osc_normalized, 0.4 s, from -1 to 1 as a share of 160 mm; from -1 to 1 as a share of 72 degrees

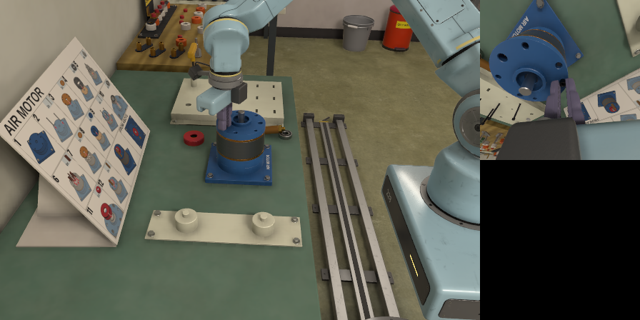R 525 -162 113, 0 1 -100, 46 89 1, 9. Base. Camera 463 624 574, 3 -81 -58, -100 -5 2

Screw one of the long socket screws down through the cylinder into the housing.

[-0.010, 0.011, 0.004, -0.001, 0.000, -0.649, 1.00, 0.000, 0.000, 0.000]
